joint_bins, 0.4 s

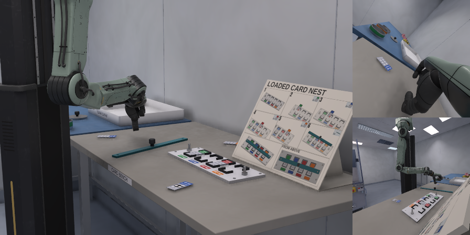R joints -84 -16 106 39 -43 -58, 11 435 919, -6 37 -93, -51 78 35, 29, tips 22 23 128, 22 90 130, 8 53 89, -13 48 80. Torso joints 816. Base. Camera 976 -1319 1326, -40 90 -19, 91 41 -1

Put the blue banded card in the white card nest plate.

89 144 130 57 106 226 65 128 128 128 128 128 128 128 128 128 128 128 128 128 128 128 128
